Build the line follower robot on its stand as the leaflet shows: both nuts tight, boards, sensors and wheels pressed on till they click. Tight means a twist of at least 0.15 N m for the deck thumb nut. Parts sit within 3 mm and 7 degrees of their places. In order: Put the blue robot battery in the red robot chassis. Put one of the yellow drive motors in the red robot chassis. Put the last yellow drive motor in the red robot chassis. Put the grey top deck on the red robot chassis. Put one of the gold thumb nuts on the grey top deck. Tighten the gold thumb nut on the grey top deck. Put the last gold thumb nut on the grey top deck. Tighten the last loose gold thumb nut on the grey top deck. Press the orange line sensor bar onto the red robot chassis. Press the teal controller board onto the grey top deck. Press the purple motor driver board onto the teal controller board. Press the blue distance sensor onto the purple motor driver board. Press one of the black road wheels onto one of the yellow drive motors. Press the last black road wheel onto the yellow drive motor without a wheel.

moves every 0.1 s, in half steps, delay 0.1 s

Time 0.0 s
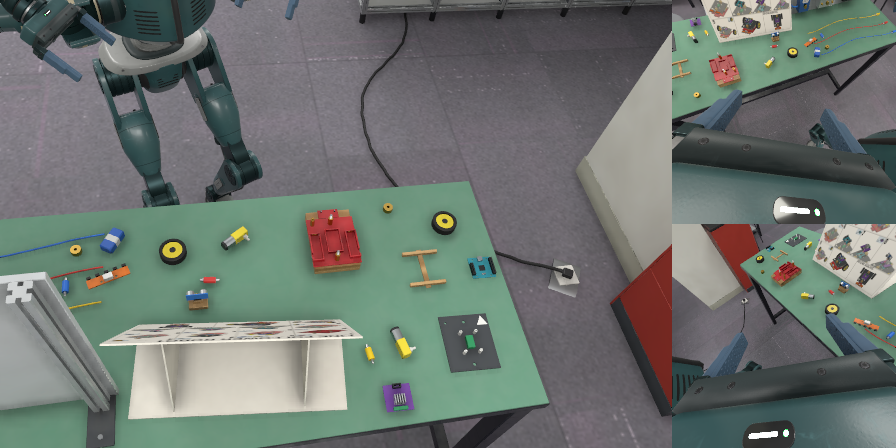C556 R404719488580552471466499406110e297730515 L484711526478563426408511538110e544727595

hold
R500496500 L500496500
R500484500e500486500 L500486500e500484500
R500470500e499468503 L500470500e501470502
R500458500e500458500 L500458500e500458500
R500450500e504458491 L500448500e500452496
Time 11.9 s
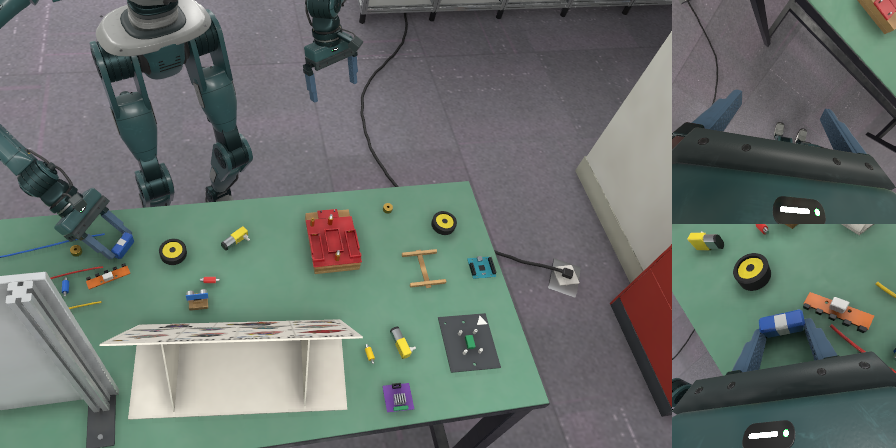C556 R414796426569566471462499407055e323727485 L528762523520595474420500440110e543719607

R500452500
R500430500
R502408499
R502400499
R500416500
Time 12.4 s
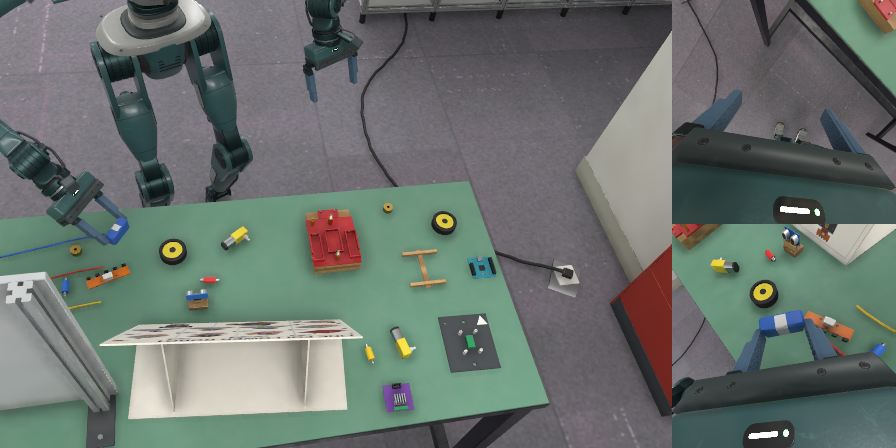C556 R414776426569566471462499408055e319718486 L528762523520595474420500440110e543719607

R500446500502500499500
R502474499
hold
hold
R500500500
B503502498
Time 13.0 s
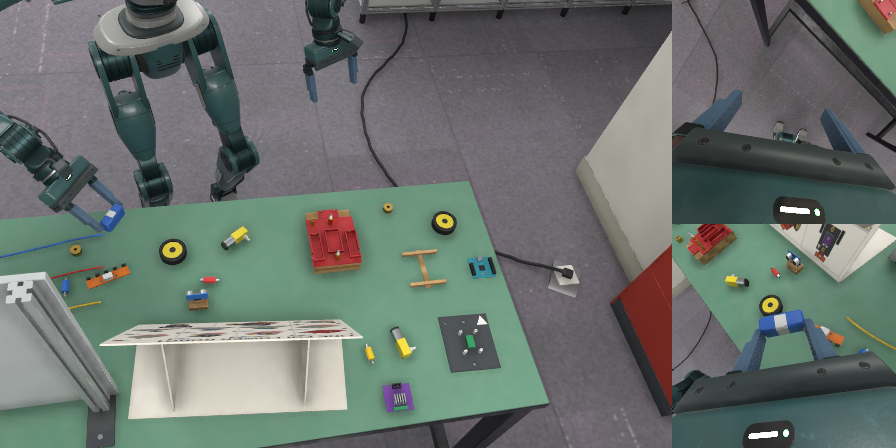C556 R414769426569566471462500408055e317716486 L528762523520595474420500440110e543719607

B508506495
B514511491
B520516487
B526520483
B531524480
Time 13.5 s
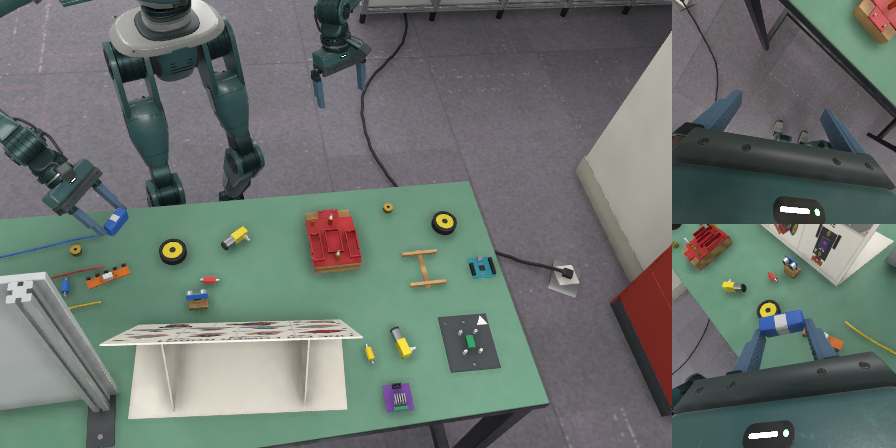C556 R418769421568566468458500409055e324716486 L537762513518595473417500444110e554719598

B535527478
B539530475
B542532473
B545534471
B547535470
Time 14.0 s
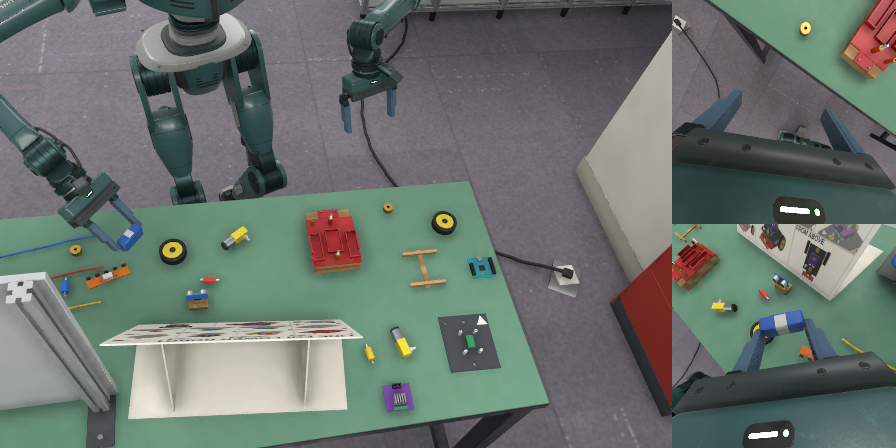C556 R427769412565566463450500413055e340716485 L554762493516595472413500451110e579719575

B548536469
B548536469
B548536469
B547535470
B545534471
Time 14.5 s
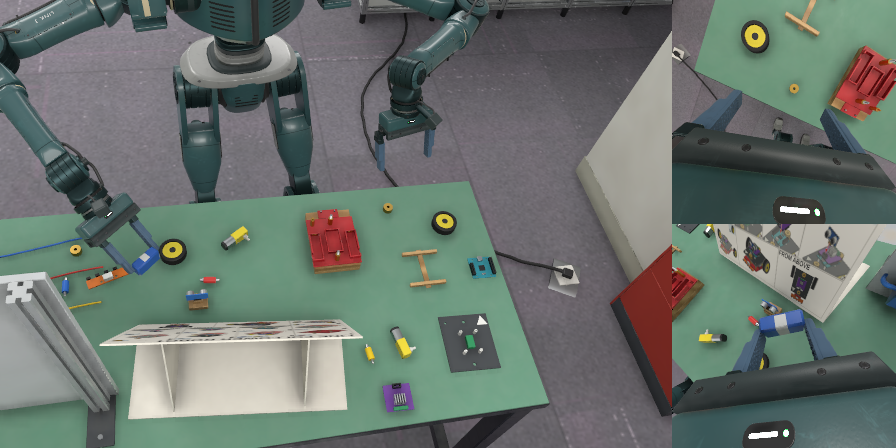C556 R437769398560566455440500420055e358716481 L572763464513595470408500462110e607719542

B543533473
B539530475
B535527477
B531524480
B526520483
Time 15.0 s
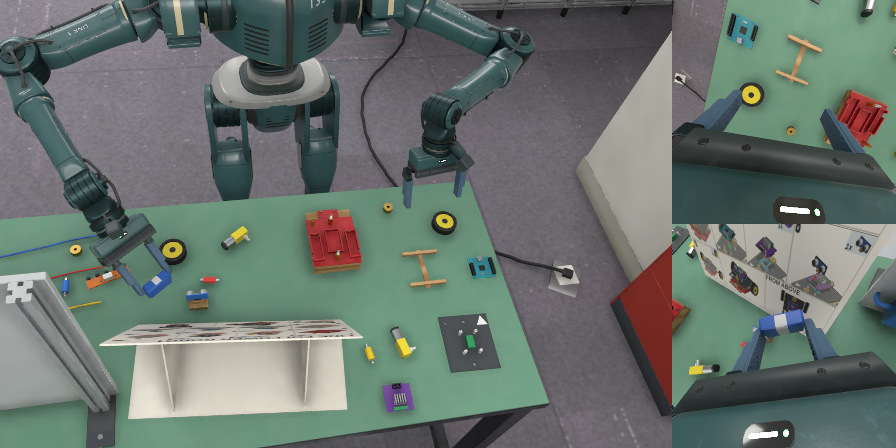C556 R444769386555566450433500426055e373716476 L585763438510595469404500471110e626719515

B521516486
B514511490
B509507495
hold
hold
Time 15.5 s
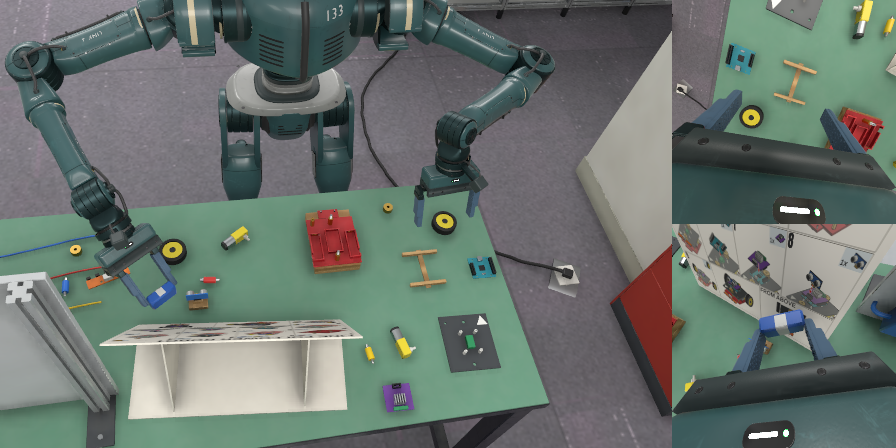C556 R446769383554566448431500428055e378716474 L588763431509595469404500473110e632719505

hold
hold
hold
R511502507511506507500
R521504516522514515500
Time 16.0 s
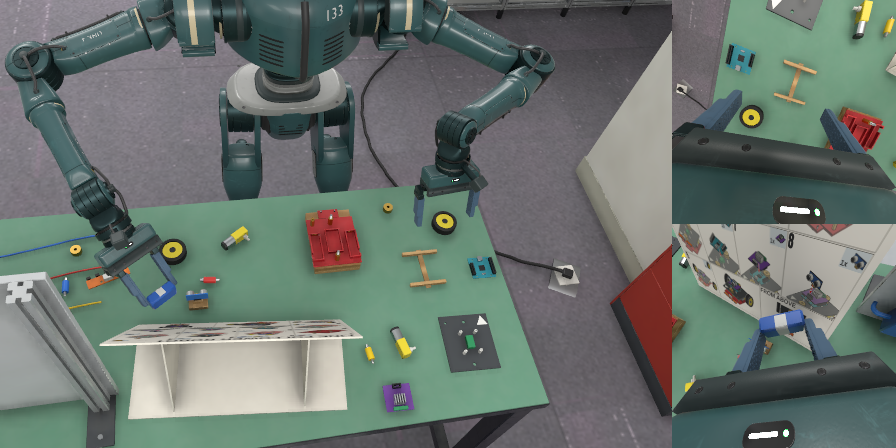C556 R447769384552569450430501429055e378716474 L588762432509595469404500473110e632719505

R533504525530528524500
R538504531537538532500
R551502537537548532500
R571500547535562524500
R591498558528574509500
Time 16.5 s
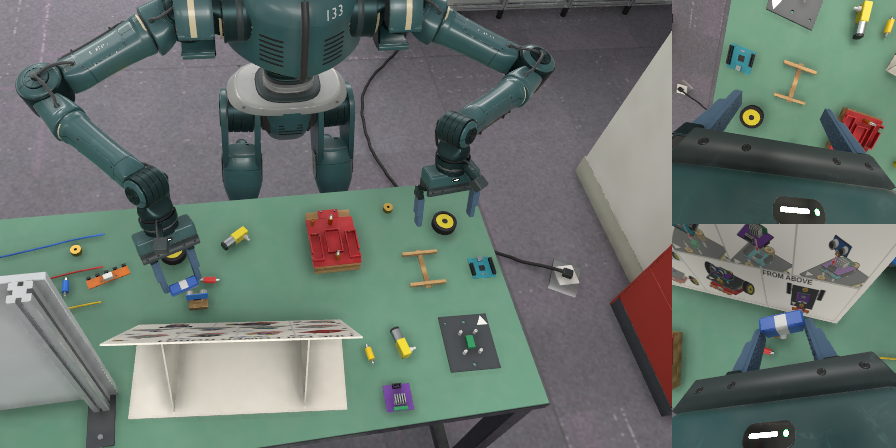C556 R459770392516591462408500461055e390720458 L588762432509595469404500473110e632719505

R610498564523580487500
R622500568518582471500
R625502569516582463500e578540460
R627504568518584462500
R628506570521584460500
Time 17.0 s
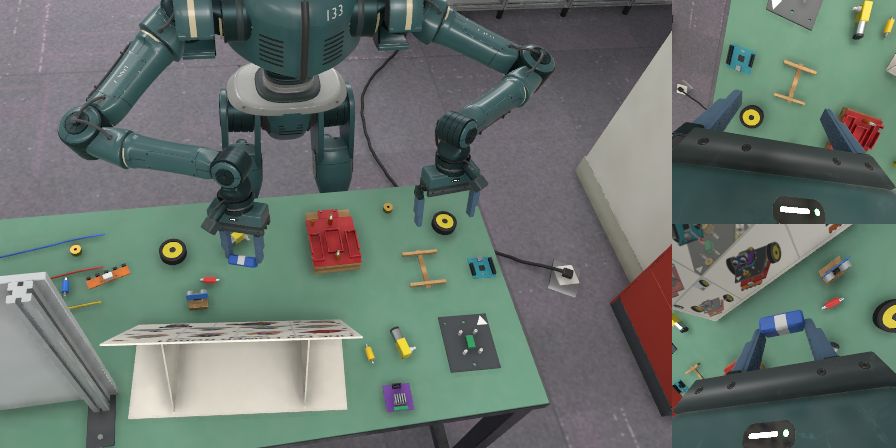C556 R491770410513594470410524536055e412730444 L588762432509595469404500473110e632719505

R625508569526580457500
R621512567535574452500
R613518564549566444500
R600522558561552437500
R580522547565538440500
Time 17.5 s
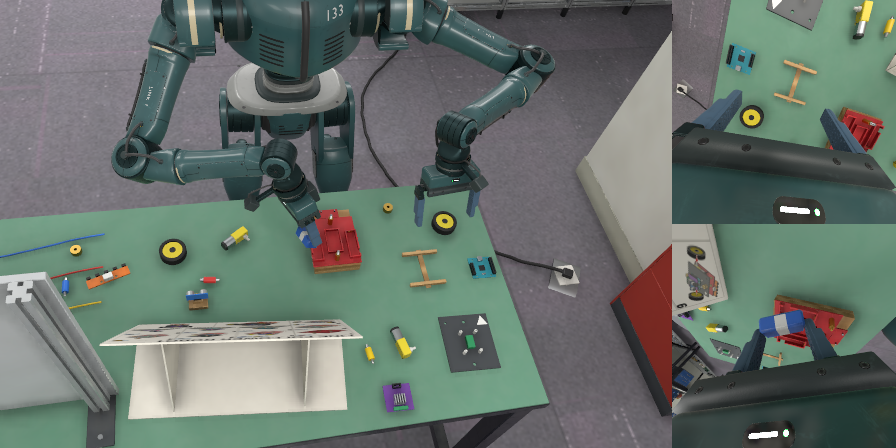C556 R522774427543590491465526590055e429749448 L588762432509595469404500473110e632719505

R559522535561526449500
R535520521545516465500
R515512510523508480500
R505506504511504491500
hold
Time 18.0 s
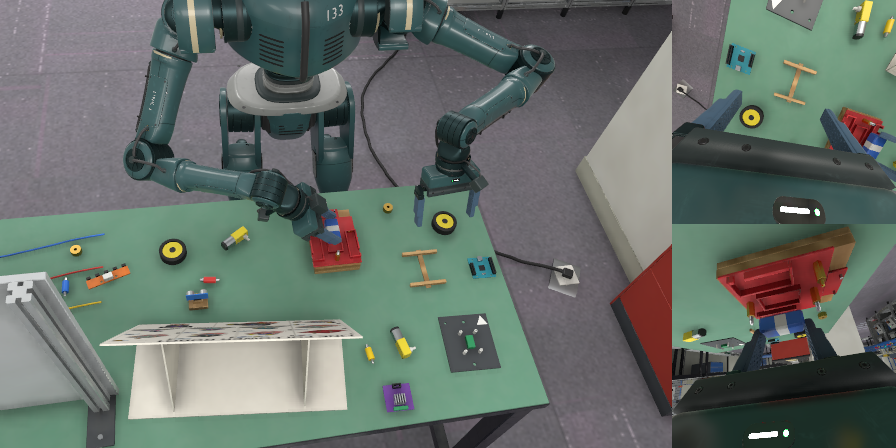C556 R531778433567573512482500598055e429759457 L588762432509595469404500473110e632719505

hold
hold
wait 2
R503508501
R505518501498500501500
R508526502
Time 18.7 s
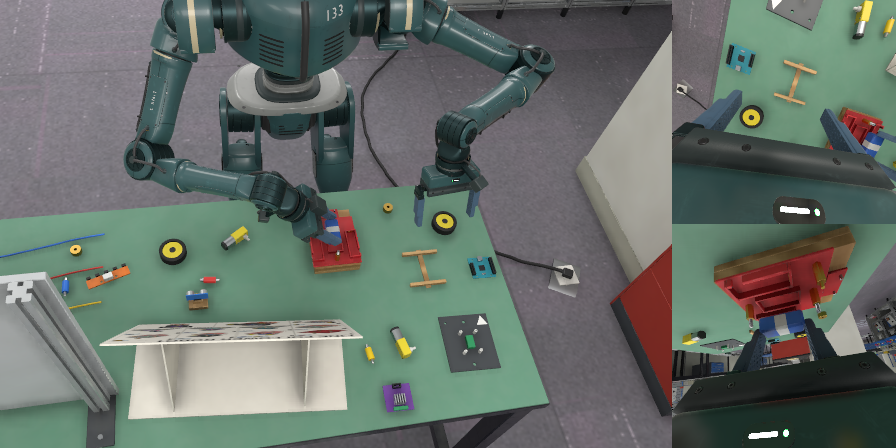C556 R532780433567573512482500598055e429759457 L588762432509595469404500473110e632719505

R508530502498502504500
R505524501
R503516501
R500516500
R500516500
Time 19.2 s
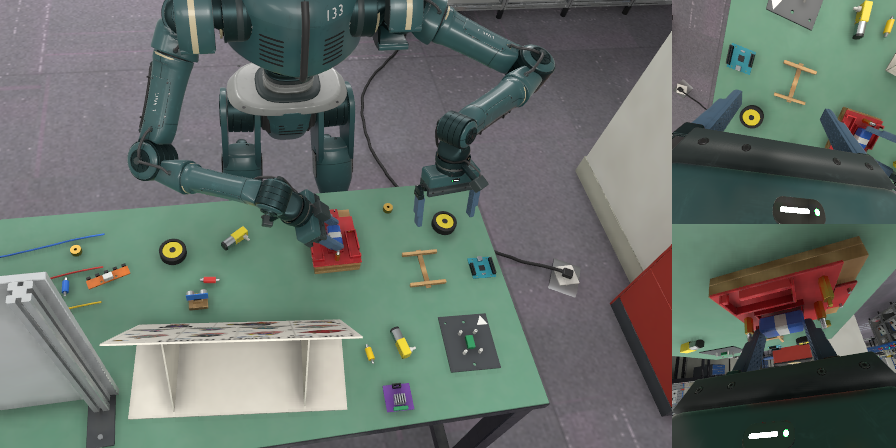C556 R533786433566575511483501599055e430761459 L588762432509595469404500473110e632719505

R500512500
hold
hold
R500504500500500500514
R500504500500500500506
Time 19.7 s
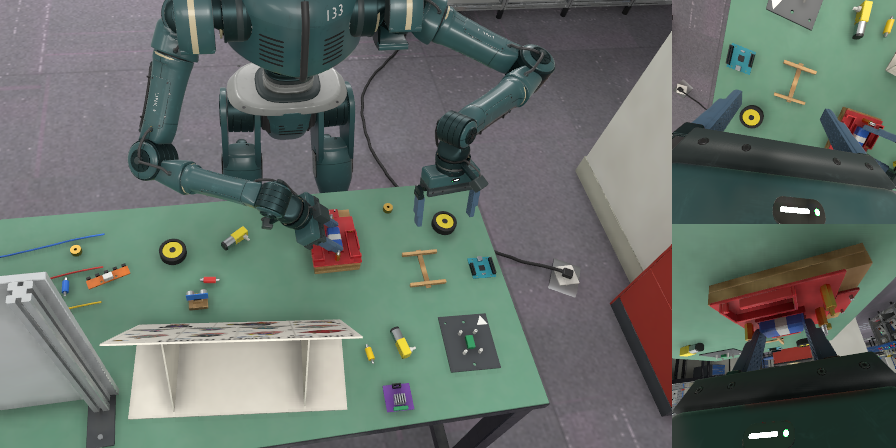C556 R533788433566574511483501599059e430761459 L588762432509595469404500473110e632719505

hold
R501500497
hold
hold
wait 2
R495492499 L492506482498500501460
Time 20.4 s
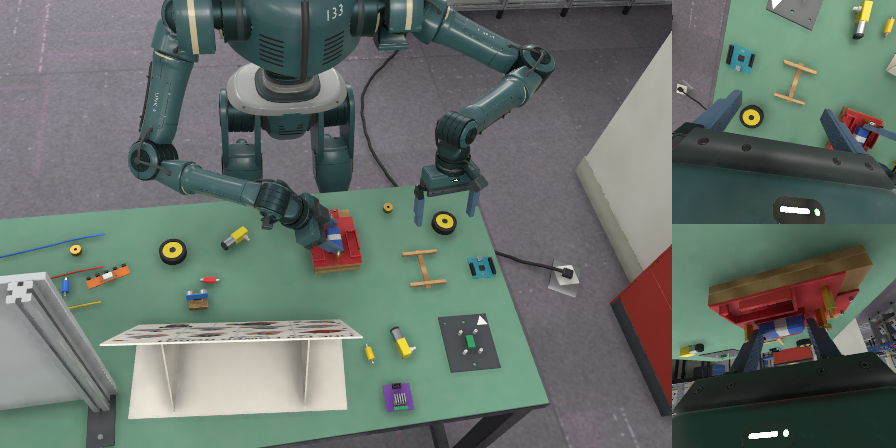C556 R533788433566574511483501599061e430761459 L588762432509595469404500473110e632719505

R485484497498500501500 L482516457498498501460
R470474492494498506500 L470530423498498504460
R458466487488496511500 L459538397495496507460
R445470481470492529500 L452544380493496508460
R432478474452488548500 L449546375492496507460
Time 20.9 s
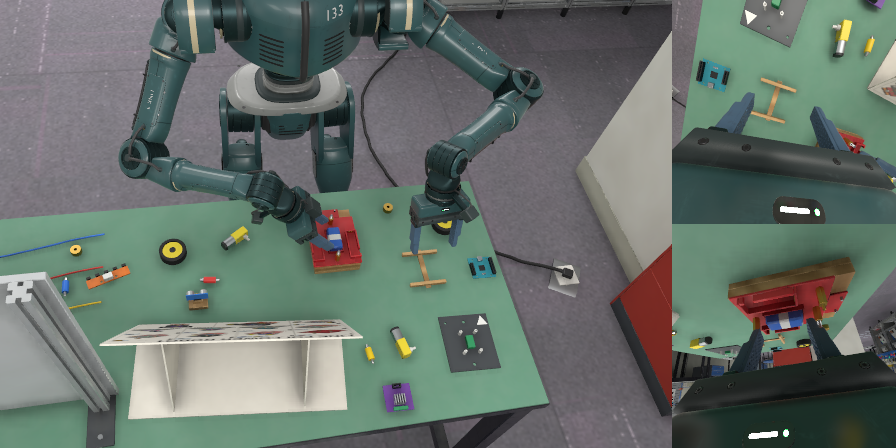C556 R522781430553585500478514596061e425756456 L578772406505594466405494471066e622727488

R418480469442476559500e488436447 L450546372492496502466
R405478462443464561500 L454544379494494497500
R388472458453450555500 L460538394495494491500
R378468457465438548500 L467530415495494487500
R372466458476430539500 L482516448496496489500
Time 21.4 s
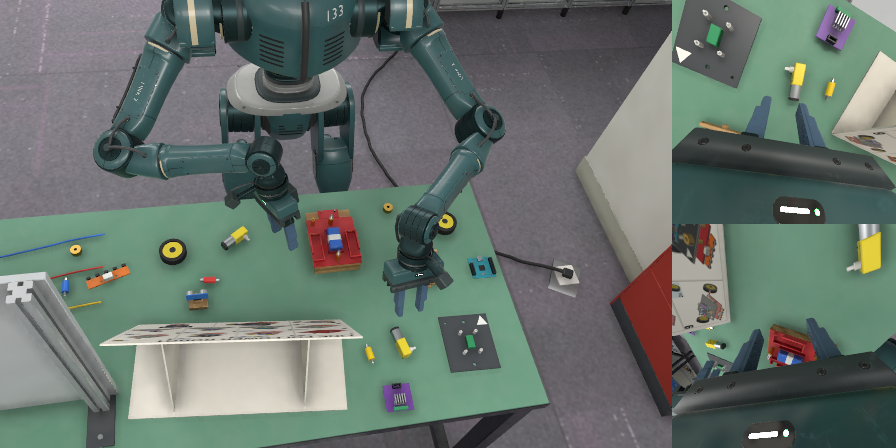C556 R497774421517595473436532570061e415739447 L568781381511592463406498466036e599731467

R370464459483426535500 L493508476
R370464459488424535500 L499502491
R373464460489426534500 L501500497499500498500
R388468465492434530500
R406472469494444526500
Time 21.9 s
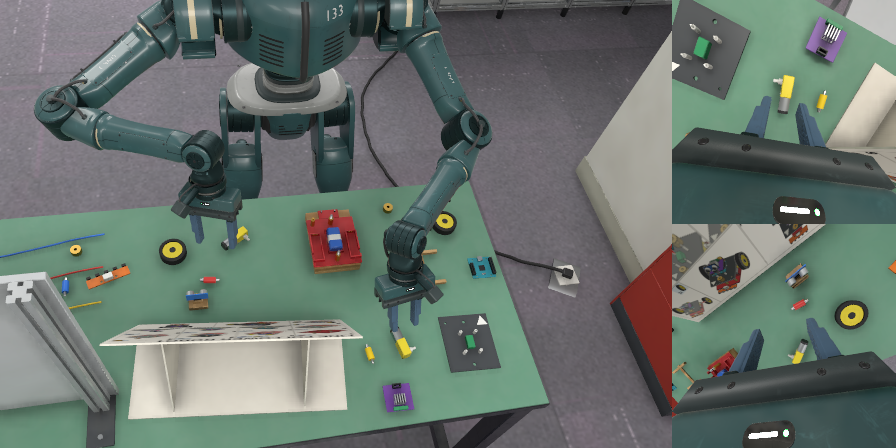C556 R464765410507595469401511510061e391722457 L567782378514592463406500466036e595731464

R437482478495464519500 L500500500
R465490488495480512500
hold
R496500498
R500500500501500502500
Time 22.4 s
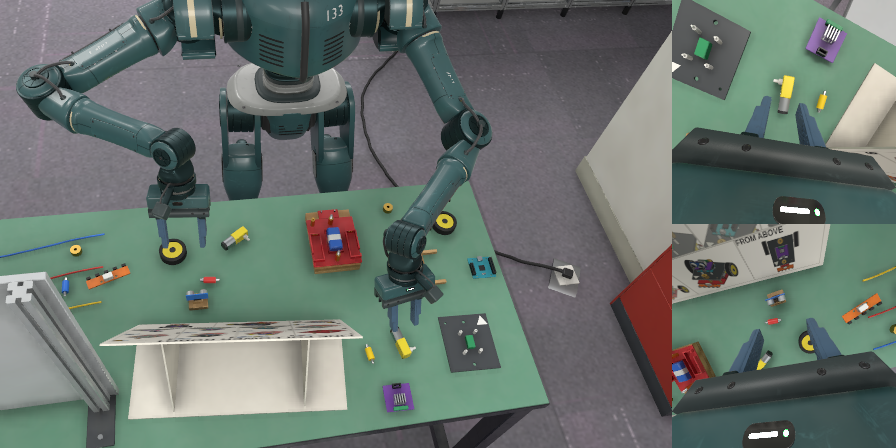C556 R454763407504594467400501491061e386718461 L567782377514592462406500466036e595731464

R500500500
hold
L499502498
L500514493500498500500
L501526486500494500500
L503538482500494500500
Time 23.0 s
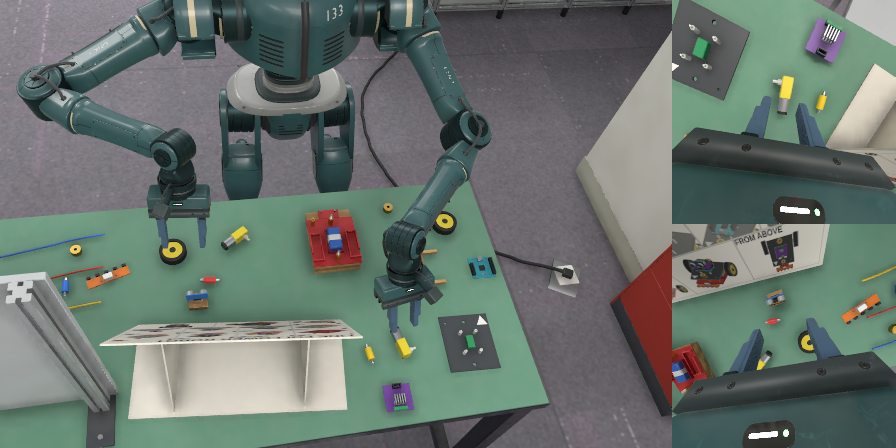C556 R454762407503595468400500491061e387718461 L567785376515592463407500464036e593731464

L502542480500496500500
L503540482
L504530486
L503518494
L501508497498500501500
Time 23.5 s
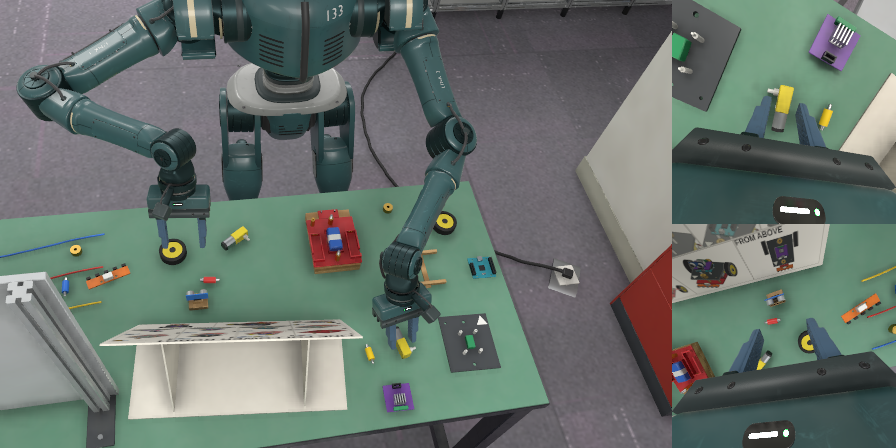C556 R454763407503595468400500491061e387718461 L568794372515592463407500462036e586734462

hold
hold
hold
L500500500500500500464
hold
hold
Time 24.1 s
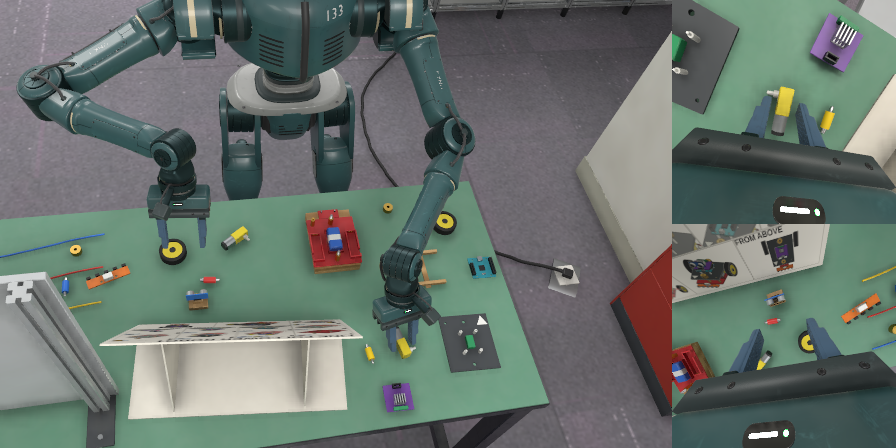C556 R454763407503595468400500491061e387718461 L568794372515592463407500462027e587734462

hold
L500500500
hold
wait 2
L499490503
L494476510500502504500
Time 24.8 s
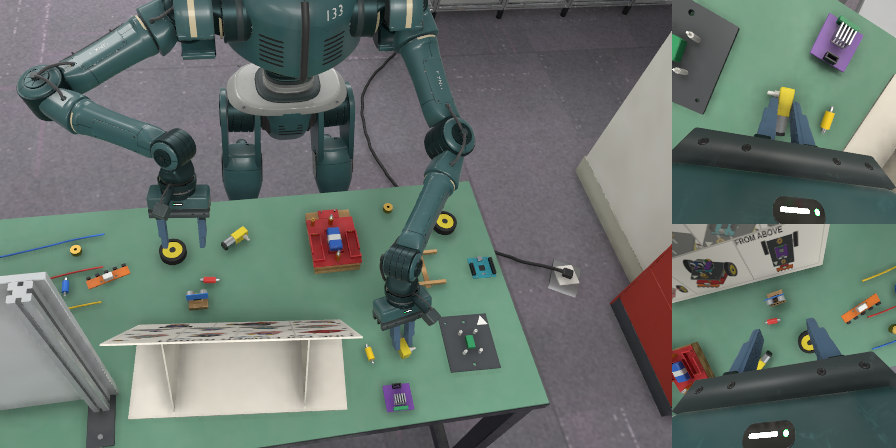C556 R454763407503595468400500491061e387718461 L567793372515592463407500462018e587734462

L482456533500506512500
L470444561500510516500
L458444591502512515500
L449450612502514512500
L444460624504514507500
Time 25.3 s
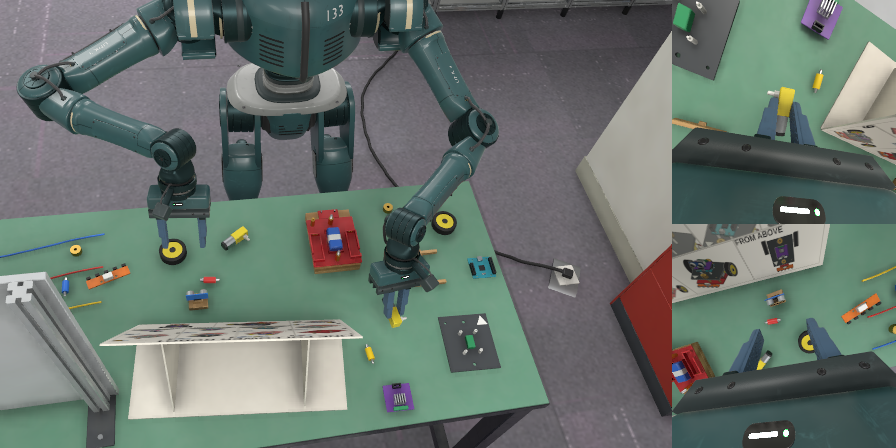C556 R454763407503595468400500491061e387718461 L559780391501592462405489471018e604734472

L443470630506514503500
L445484629505512497500
L447498625502512492500e516506521
L457514603499508487500
L470524577496506484500
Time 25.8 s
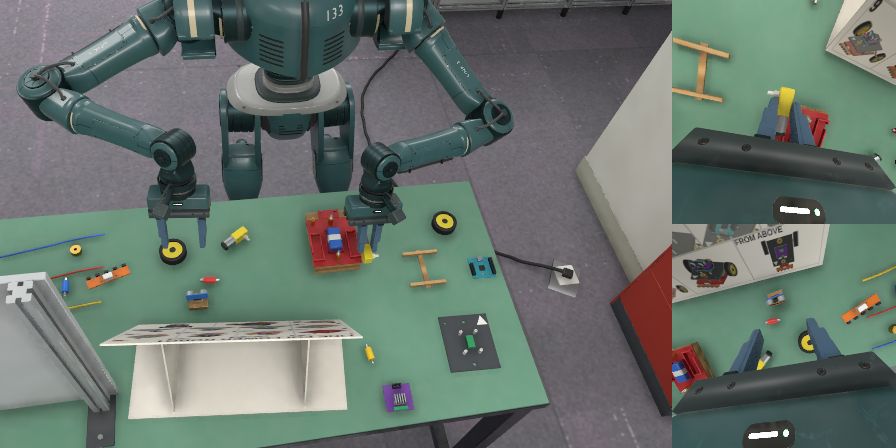C556 R454762407503595468400500491061e387718461 L546777423502593463402494481018e610736479

L482522545495504487500
L492516518
L498508504499500498500
hold
L498500501
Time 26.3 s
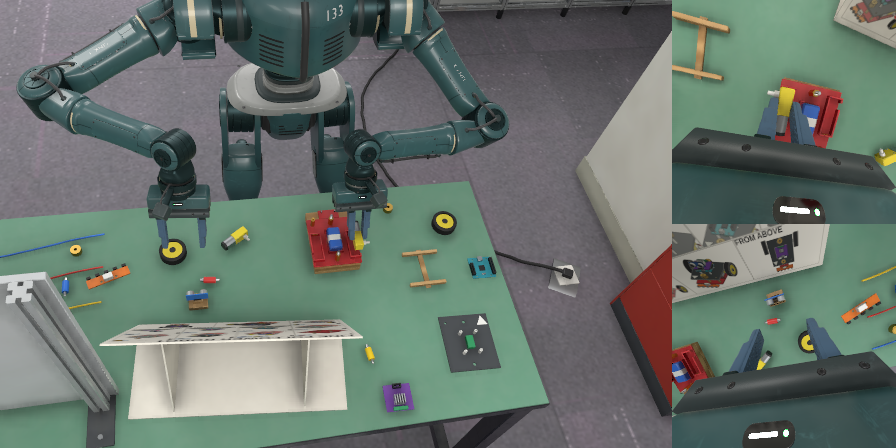C556 R454763407503595468400500491061e387718461 L543781429507592460402500483018e609738479

hold
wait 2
L499504498501500509500
L496508498503500517500
L496510498504500523500
L496510498503500526500
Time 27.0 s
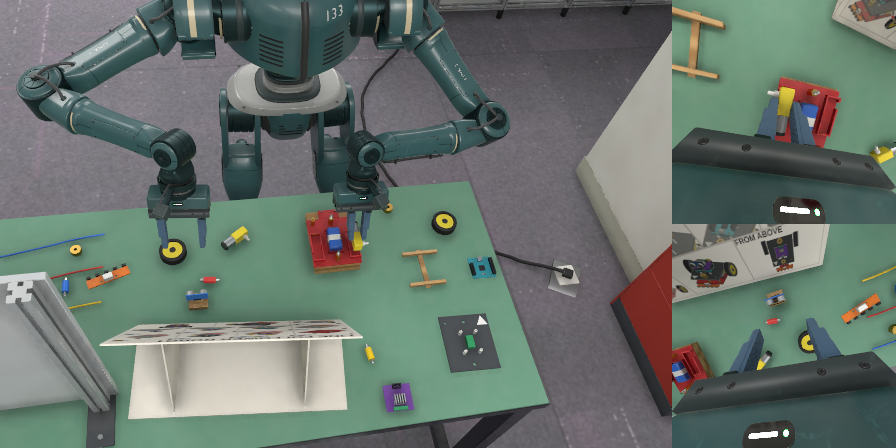C556 R454763407503595468400500491061e387718461 L542783429497593462402489483018e612739483

L499510498502500520500
L499510498501500509500
L501508497
L503506498
L505504497
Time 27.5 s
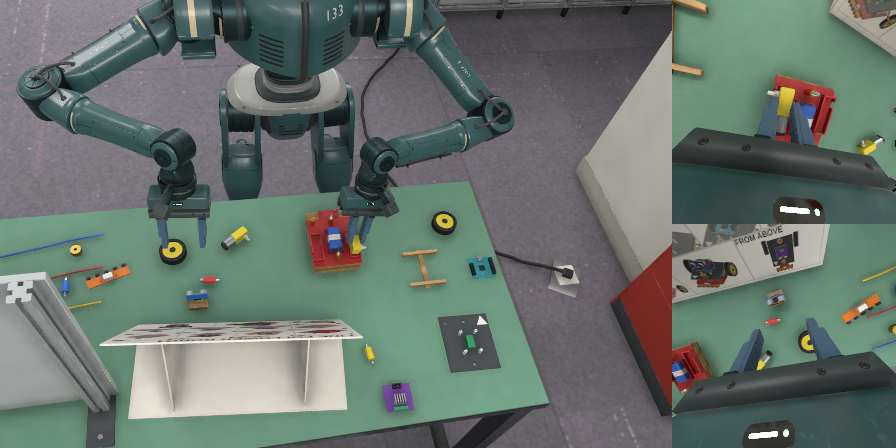C556 R454763407503595468400500491061e387718461 L542785428488592463403481482018e614740486

L505502497501500497500
L502502496498500488500
L501504497494500478500
L499506498494500473500
L499506498495500475500
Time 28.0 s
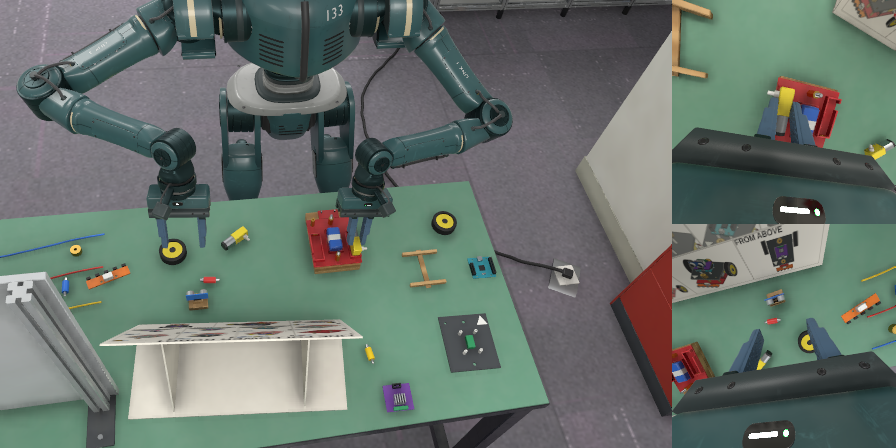C556 R454762407503595468400500491061e387718461 L542786428498592461402491483018e610741482

L497510499498500485500
L497512499
L498510501
hold
hold
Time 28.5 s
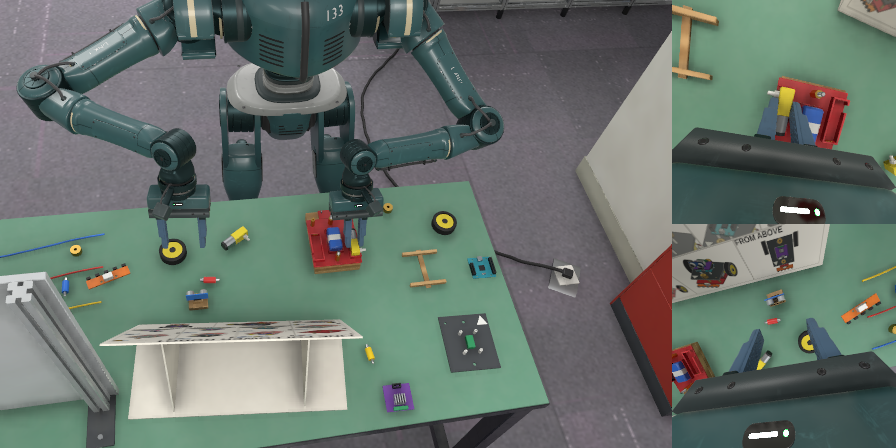C556 R454762407503595468400500491061e387718461 L542788428506591460401500483018e607742480

hold
hold
L500502500500500500514
L500502500500500500509
hold
hold
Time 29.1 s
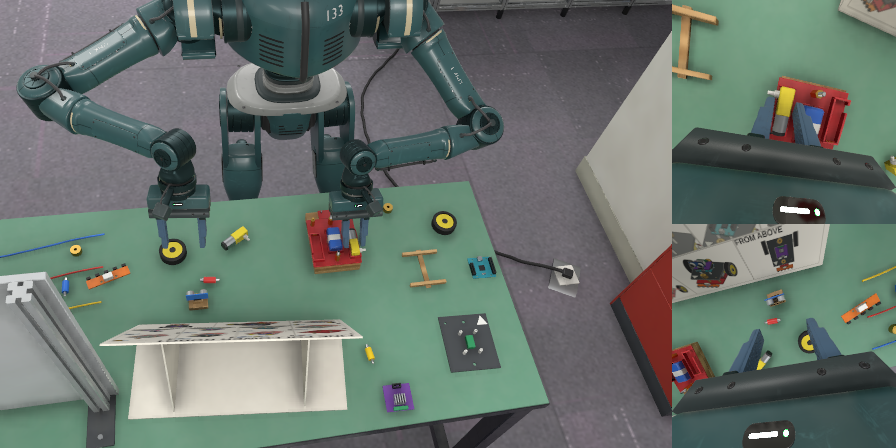C556 R454763407503595468400500491061e387718461 L542788428506591460401500483027e607742480

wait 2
R481500495500506500500 L498492504
R458500487500512500500 L498480508
R430500478500518500500 L489466513501504502500
R413502474500522500500 L478456517505510504500
R427500477500520500500 L446454519509522508500
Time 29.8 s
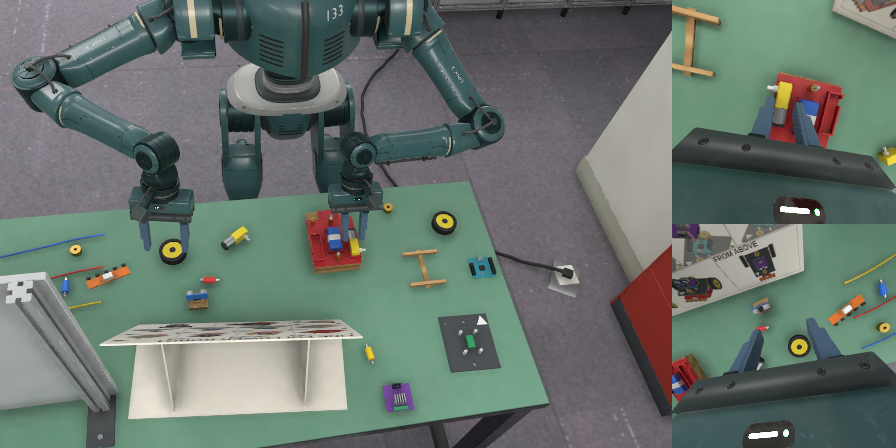C556 R439763403498595468400500506061e382715467 L538780432502592462401498488027e607740479

R454500485500512500500 L415462516513536511509
R480500493500506500500 L388474514511548507500e442490448
L373484511506556503500
R498500501 L365496510500558500500
L364506509496558498500
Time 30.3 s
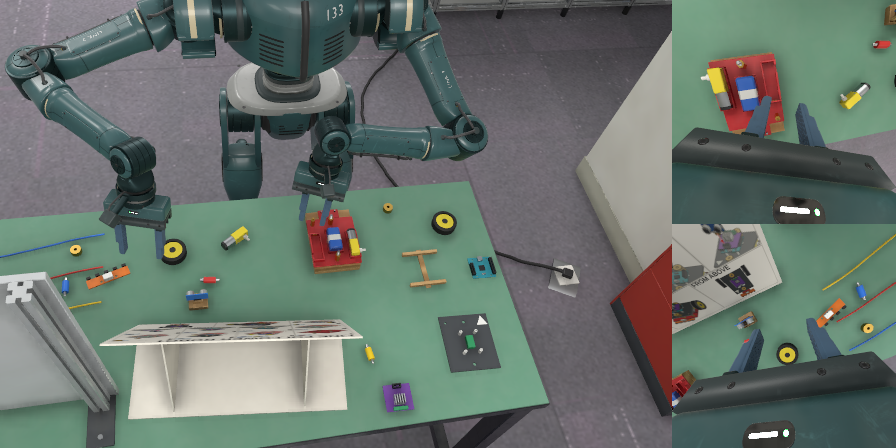C556 R435763401497595468400500510061e380714470 L506776435484594472407495535036e590738466

R500500500 L371516507494556497500
L380522509492552498500
L403524507492542498500
L433520504493530500500
L462512501497516502500
